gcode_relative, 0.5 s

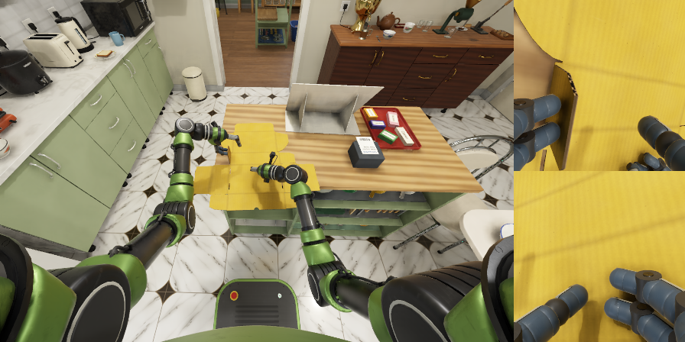R 619 -13 25, 58 28 -77, 1 -94 -34, 14, tips 0 -17 146, 12 16 146, -12 10 144. L 711 118 85, 21 -45 -87, 12 -87 48, 58, tips 0 38 146, 12 -37 147, -12 -37 146. Base. Head 0 54. Camera 103 0 746, 58 0 -81, 0 -100 0

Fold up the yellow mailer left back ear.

T1 G91 G1 X0.0 Y0.0 Z0.0 A0.0 B0.0 C0.0 S29.6
T1 M100 (middle) 0.0 3.6 -0.1
T2 G91 G1 X-0.9 Y-50.2 Z-28.1 A12.3 B0.2 C-3.9 S57.5
